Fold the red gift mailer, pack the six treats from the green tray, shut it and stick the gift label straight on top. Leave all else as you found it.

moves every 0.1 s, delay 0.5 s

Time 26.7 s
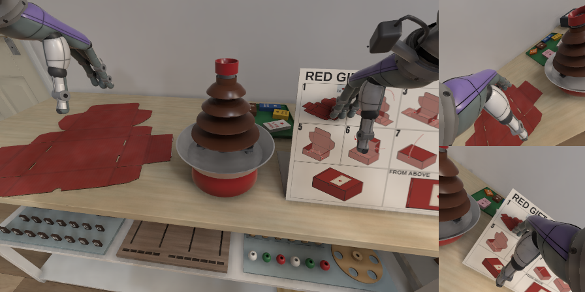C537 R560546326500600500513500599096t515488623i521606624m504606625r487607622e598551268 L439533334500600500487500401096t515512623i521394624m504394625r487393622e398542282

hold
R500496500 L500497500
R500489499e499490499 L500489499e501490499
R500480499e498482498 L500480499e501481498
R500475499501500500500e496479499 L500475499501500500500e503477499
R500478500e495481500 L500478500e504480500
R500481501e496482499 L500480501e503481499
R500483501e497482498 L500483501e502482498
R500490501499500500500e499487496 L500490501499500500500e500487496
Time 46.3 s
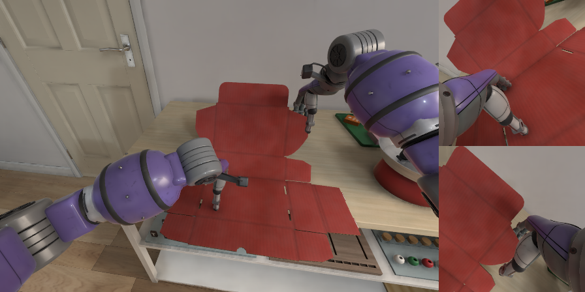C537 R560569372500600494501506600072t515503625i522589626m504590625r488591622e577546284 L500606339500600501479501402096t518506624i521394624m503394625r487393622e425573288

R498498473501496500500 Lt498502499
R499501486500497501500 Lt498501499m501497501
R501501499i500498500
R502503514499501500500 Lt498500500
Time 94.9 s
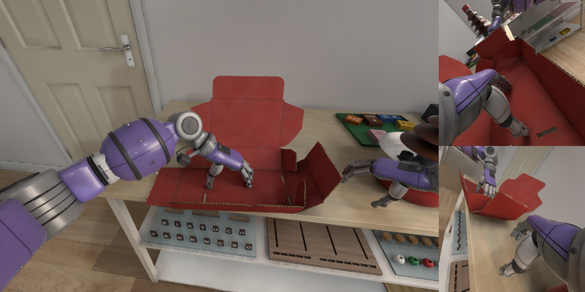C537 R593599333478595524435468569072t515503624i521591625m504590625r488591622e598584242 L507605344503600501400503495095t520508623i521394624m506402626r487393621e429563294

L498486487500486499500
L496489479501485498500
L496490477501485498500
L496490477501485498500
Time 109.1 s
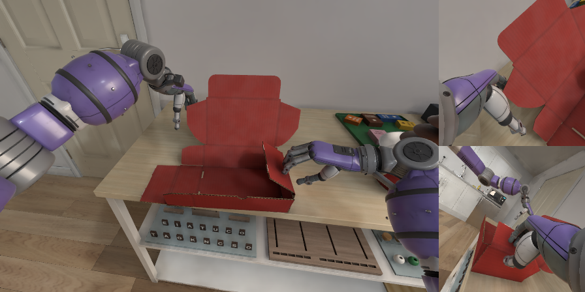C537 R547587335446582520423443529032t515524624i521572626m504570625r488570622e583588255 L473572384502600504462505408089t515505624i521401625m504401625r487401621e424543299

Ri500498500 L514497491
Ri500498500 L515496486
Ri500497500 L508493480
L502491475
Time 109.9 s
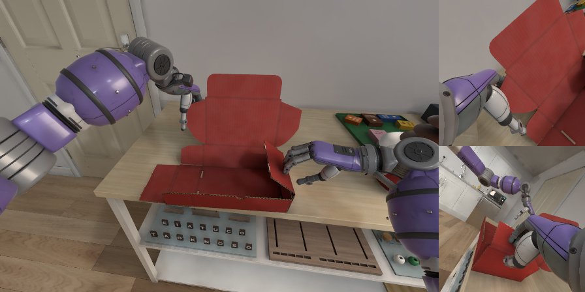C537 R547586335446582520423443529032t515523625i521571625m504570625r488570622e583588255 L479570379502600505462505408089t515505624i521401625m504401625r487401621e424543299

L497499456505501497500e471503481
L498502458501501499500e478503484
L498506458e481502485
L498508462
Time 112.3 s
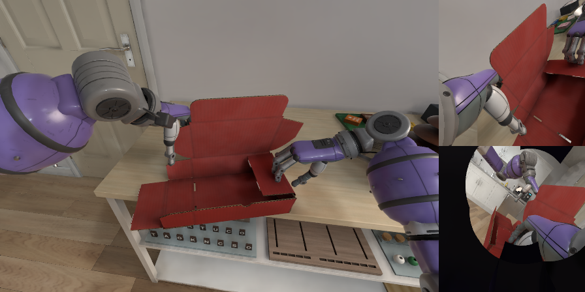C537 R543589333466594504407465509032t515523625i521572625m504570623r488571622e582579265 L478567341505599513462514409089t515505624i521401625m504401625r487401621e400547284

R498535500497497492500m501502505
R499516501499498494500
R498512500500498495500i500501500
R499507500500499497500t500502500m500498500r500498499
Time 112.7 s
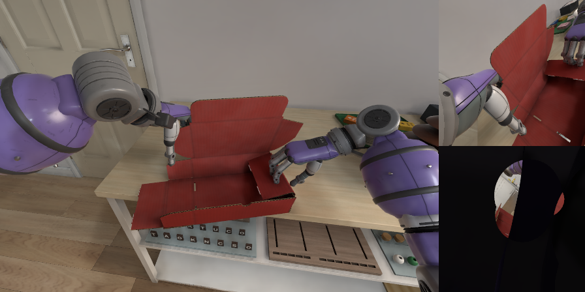C536 R541590334473596505404473504030t515523625i521570625m503567620r488571622e582577268 L478567341505599513462514409089t515505624i521401625m504401625r487401621e400547284

R500503500m500498499
Rt501503499m500497498r500497499
hold
Rt501503499m499497498
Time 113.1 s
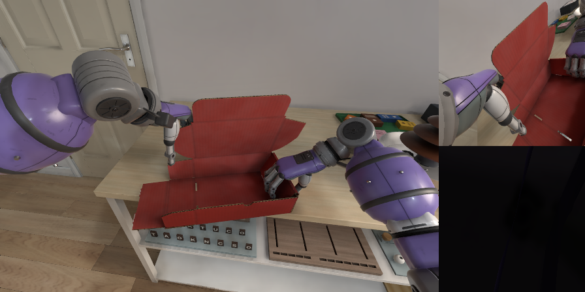C537 R541603333484599500401484500033t515522625i521569625m505572628r488572622e580578267 L478567341505599513462514409089t515505624i521401625m504401625r487401621e400547284

hold
L500500499
Rt501504500m500498499r499498500
hold
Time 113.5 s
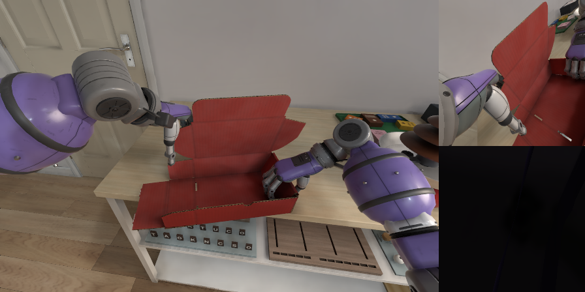C537 R541604333486599500401486499033t515522624i521570625m505571627r488571621e579579267 L478567341505599513462514409089t515505624i521401625m504401625r487401621e400547284

Rm500498499
hold
Ri500499500m500498499r501498500
Rt500502500i500495500m500499500r501500500
R502500501500499500500t500501500
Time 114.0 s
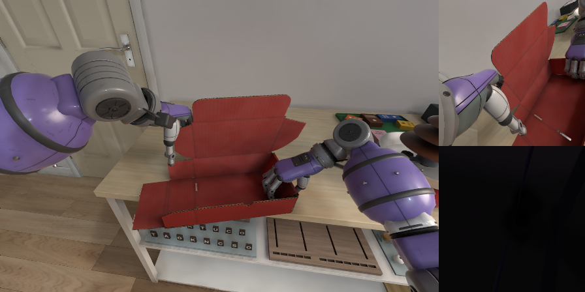C537 R541604333486599500401486499033t515522624i521570625m504570626r488571621e580579267 L478567341505599513462514409089t515505624i521401625m504401625r487401621e400547284

R503500501i500495500
R503501501t501511498i500495499m500497499r500499500
R503501501500499500500t503527492i500487496m500492498r500497499
R503500500t504540484i499479492m501488496r500495499
R502499500500499500500t504535484i499478491m501488495r500495499
R503499501500499500500t503528487i499478491m501487495r500496499
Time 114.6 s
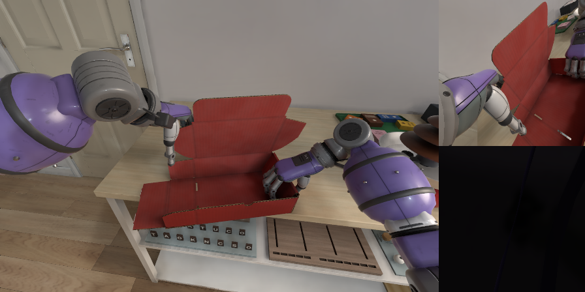C537 R541604333486599500401486499032t515522625i521568626m504570626r488571622e580578267 L478567341505599513462514409089t515505624i521401625m504401625r487401621e400547284

R503500501500499500500i499477490m500487495r500496499 Li500501500
R502500501500499500500t502528486i499476490m500487495
R502500500
R501499500m501489496
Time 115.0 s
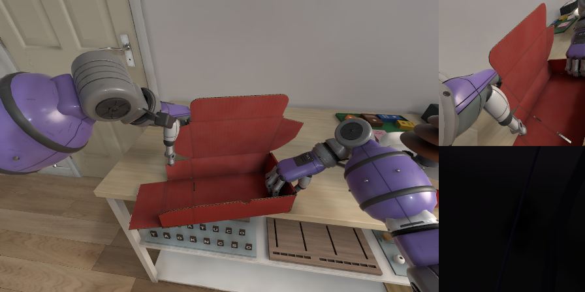C537 R542604333486599500401486497012t516536622i521562624m504565624r488568621e580578268 L478567341505599513462514409089t515505624i521401625m504401625r487401621e400547284

R501500500500500500500
R500500500
hold
hold
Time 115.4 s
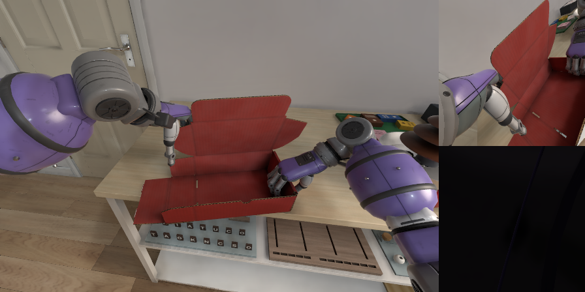C537 R544604333486599499401486496010t515537622i517561624m504563624r487565620e580577268 L478567341505599513462514409089t515505624i521401625m504401625r487401621e400547284

hold
hold
R500499499
R499499499
hold
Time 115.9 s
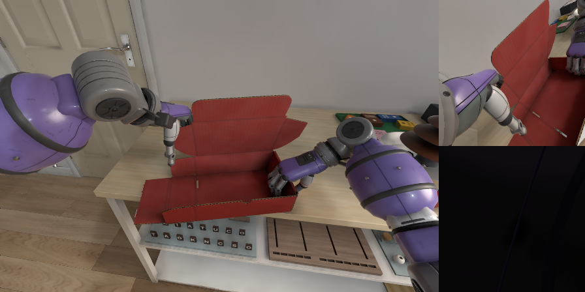C537 R544604333486599499401486495010t514537622i517561624m504562624r487565620e580577268 L478567341505599513462514409089t515505624i521402625m504401625r487401621e400547284

hold
L499499500500499500500i500501501r500501500
L497496501500496500500t500494500i500507500m500506500r500506500
Rt503529486i503476489r500497500 L495493503500492500500t500488500i500512500m500511500r500512500
L495493504500491500500t500489500m500512500r500511500
L492493503500491500500t500496500i500501500m500501500r500505500
Ri498479491m500489495r500496499 L477495500500494500500t501481499i500510500m500506499r500502500
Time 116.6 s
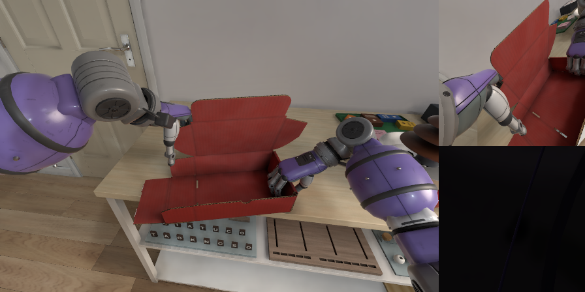C537 R544604333486599499401486495010t514537622i517561624m504562624r487565620e580577268 L478567341505599513462514409089t515505624i521402625m504401625r487401621e400547284

L460498497t500499500i500502500m500502500
L452500495t500493500i500505500m500504500
R500499499i501477489 L455501492500501500500t500507500i500497500m500500501
R501500496500503500500 L472506479500505500500
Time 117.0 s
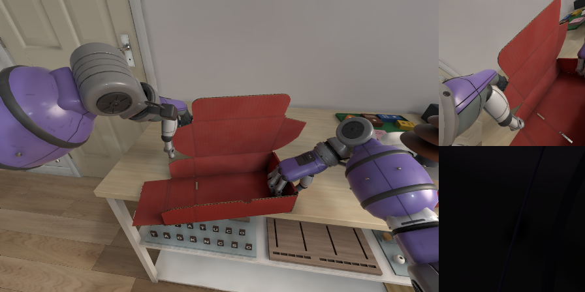C537 R544604333486599499401486495010t516536622i522560625m505562624r487564621e580577268 L476565342504599513472514405067t515494625i521413625m504412625r488413621e401546285

R501500493500505500500 L487510464500509500500m500499500
R501500490500506500500 L495512456500511500500t500502500
R501500490500506500500 L498512459499512500500
R501500490500506500500 L507509477499513500500
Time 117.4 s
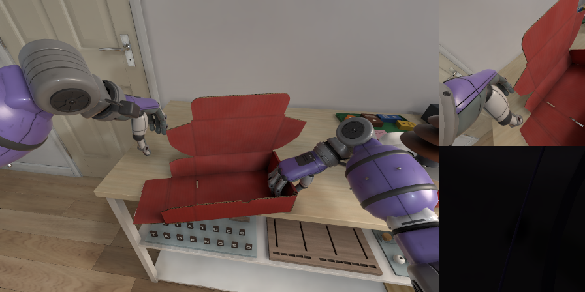C537 R544604333486599499401486495010t514536622i518561625m504562624r487564621e580577268 L459564340504599514476514404056t515487625i521417626m504415625r488414621e392544276

R501500491500506500500 L517505497499513500500
R501500491500506500500 L522504507499513500500e510507520
R501500491500506501500t502529487i501478490r501496499 L523503508500513500500
R501500490500506501500 L523503508500513500500
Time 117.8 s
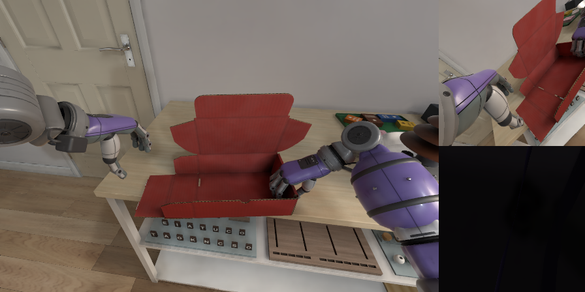C537 R544604330486599500401486503010t515536622i519560624m504562624r487563621e582580265 L453568325505599514463515408062t515492625i521415626m504414626r488414621e380540259

R501500491500506500500 L521503507500512500500
R501500495t502529486i496481492m500490496 L512502504500508500500
Rt502530485i496483492r500495498
L500500500
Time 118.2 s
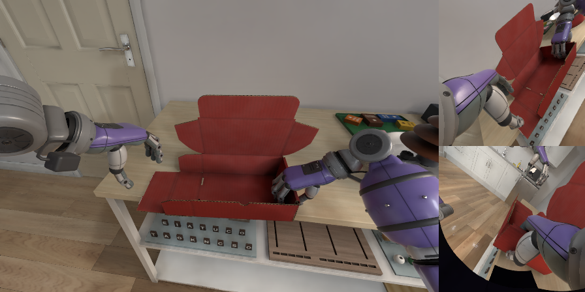C537 R544604326487599502402486511010t515536622i519560624m504562624r487563621e585583259 L461571323507599512446514417063t515492625i521415626m504414625r488414621e380540258

Ri499480491
L504500500
L521502502500502499500
L539503504501505499500
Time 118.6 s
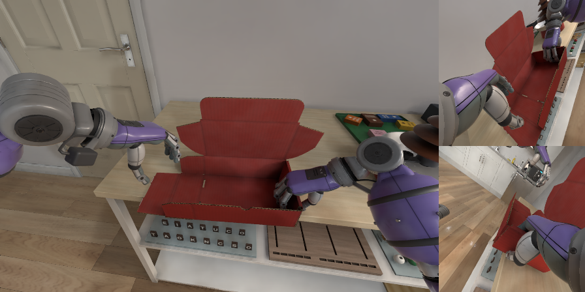C537 R545604323487599503403486518010t514535623i522560624m504562624r488563621e587586254 L468572326509599510434513426063t515492625i521415626m504414625r488414621e384544265

R500500500 L549504505501506499500
L549503505501506500500
L548503505501506500500e535508532
L548503505501506499500
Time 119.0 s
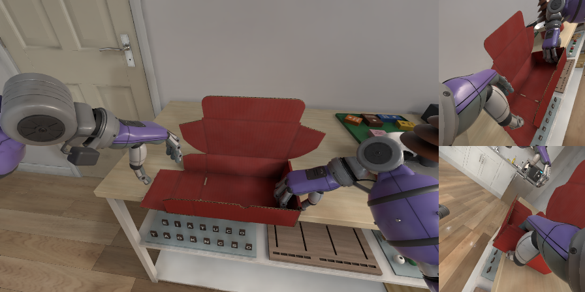C537 R545604323487599503403486518010t515536623i523560624m503561624r487563621e587586254 L469572326509599510434514426063t515492625i521415626m504414625r488414621e385544266

Rt503529486 L549503504501506499500
L549504504501506499500
L548503505501506499500
L548503505501506499500
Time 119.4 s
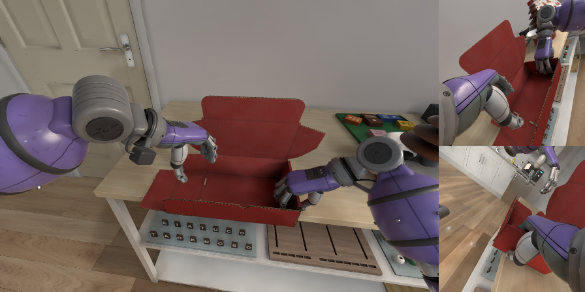C537 R545604323487599503403486518010t515536623i523560624m503561624r487563621e587586254 L490573328511599510428515432063t515492625i521415626m504414625r488414621e398550280

L549503505501506499500
L546503507501506499500e538500512
L534501520502506497500e529497508
L522500534502507496500e521497505
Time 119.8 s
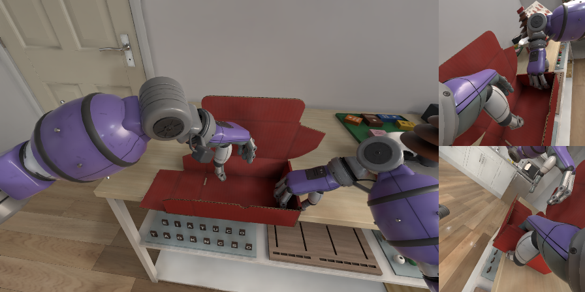C537 R545604323487599503403486518010t515536623i523560624m503561624r487563620e587586254 L511575330512599510422516439063t515492625i521414626m504414625r488414621e414553292

L515499542502507495500e519497504
L513499539503507496500
L507503519502510502500
L501507498500513508500
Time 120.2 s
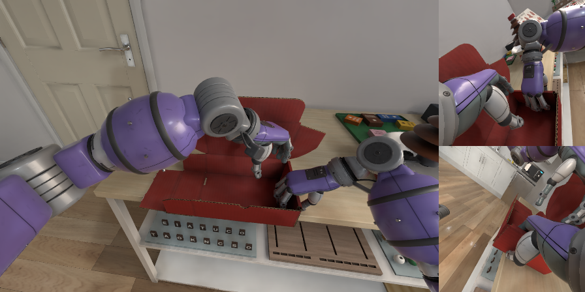C537 R545604323487599503403486518010t515536623i523560624m503561624r487563621e587586254 L532576333514599509417517447063t515492625i521414626m504414625r488414621e433554299

L498508488499514510500
L498508486499514510500
L498509486499515511500r499499500
Rm501491495r501495498 L498509487499514511500
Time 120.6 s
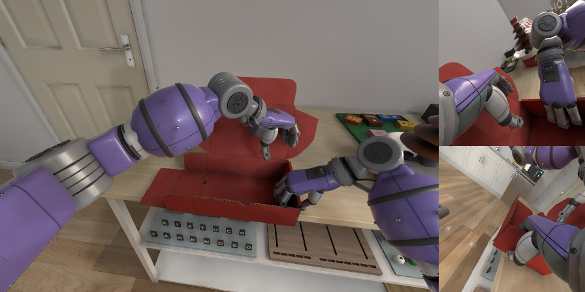C537 R545604323487599503403486518010t515536623i523560624m504561624r487562620e587586254 L539576349520597510412522458063t515492625i521414626m504414625r488415621e443553301

L499510491500509507500
L500511497r501500500
L500508500
hold
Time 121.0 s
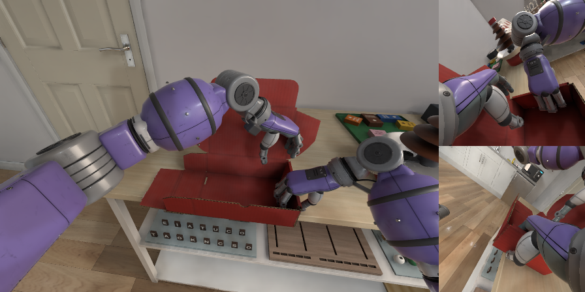C537 R545604323487599502403486518010t515536623i523560624m504561624r487562620e587586254 L538580344507600506403508478063t515492625i521414626m504414625r488414621e447550302

Rt503528487
hold
Rt503526489i497483492m500493497r500496498 L500500500
Rt501518493i497487494m500496498r500497499 L499504498
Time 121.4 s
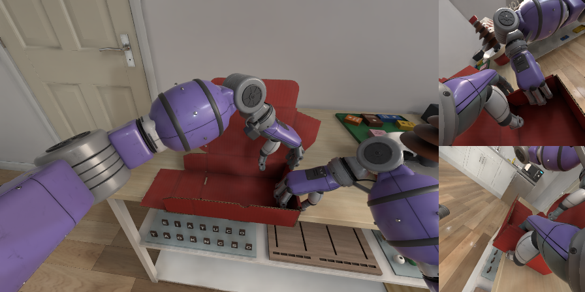C537 R545604323487599503403486518010t515536623i523560624m504561624r488562620e587586254 L537584341499600505401500489063t515492625i521414626m504414625r487413621e450550302

Rt500511497i497491497m500498499r500498499 L499508497500501500500
Rt500508498i499493498r500499500 L498509499
Rt500506498i499494498m500498499r500501500 L498509500
Rt501505498i500495498m500499499r500502501 L497509500
Rt501507499i500492498m500497500 L495512501
Rt501506499i500494499m500498500r500502501 L495514502
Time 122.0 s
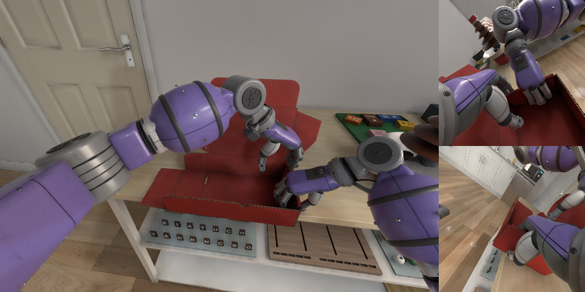C537 R545604323487599503403486518010t515535623i522560624m504561624r488562620e587586254 L537585340499600506401500489063t515492625i521414626m504414625r488413621e450550302

Rt501505499m500499500 L495516502i499502500
Ri499495499 L494519502
Rt501506499m500498500 L494521502i499504501
L495521502i498506501
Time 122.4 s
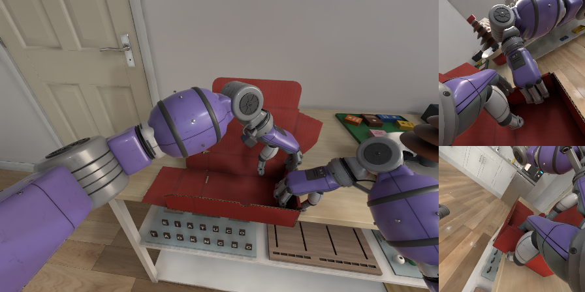C537 R545605323487599503403486518012t515533623i521560624m504561624r488563620e587586254 L537587340501600506401501490063t515492625i521414625m504414625r488413621e449552302

Li498507502
Rt501507498i500494498 Li498509502
Li498510502
Li498510501
